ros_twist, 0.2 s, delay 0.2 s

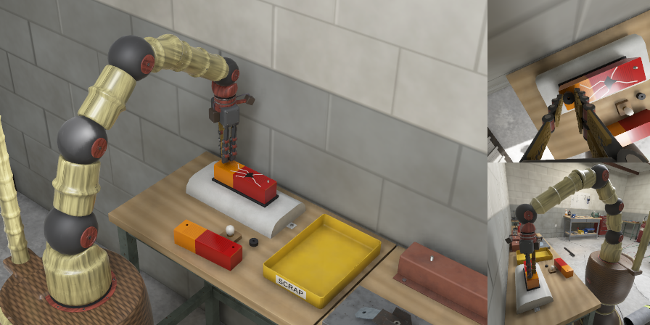R 646 125 142, 0 -1 -100, -25 -97 1, 23. Camera -635 -1319 1460, 56 60 -57, 73 -68 0

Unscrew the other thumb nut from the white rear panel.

twist: {linear: {x: 0.000, y: 0.000, z: 0.000}, angular: {x: 0.00, y: 0.00, z: 0.00}}
gripper: {position: 0.034}
